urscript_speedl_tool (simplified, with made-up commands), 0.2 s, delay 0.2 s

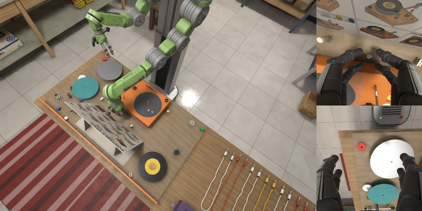R -305 958 883, 0 100 0, 79 0 -61, 126, tips 18 -74 147, 18 74 147, -18 74 147, -18 -74 147. L -162 1032 439, 0 100 0, -88 0 47, 26, tips 18 21 147, 18 -21 147, -18 -21 147, -18 21 147. Base. Camera 1114, 9 90 43, 100 -10 0

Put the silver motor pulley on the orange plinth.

right: speedl(in_tool([0.000, 0.000, 0.000, 0.00, 0.00, 0.00]), a=5)
right: rq_move(0)
right: set_thumb([0.000, 0.000, 0.000])
right: set_index([0.000, 0.000, 0.000])
right: set_middle([0.000, 0.000, 0.000])
right: set_ring([0.000, 0.000, 0.000])
left: speedl(in_tool([0.000, 0.000, 0.000, 0.00, 0.00, 0.00]), a=5)
left: rq_move(201)
left: set_thumb([0.000, 0.000, 0.000])
left: set_index([0.000, 0.000, 0.000])
left: set_middle([0.000, 0.000, 0.000])
left: set_ring([0.000, 0.000, 0.000])
set_base([0.000, 0.000, 0.00])
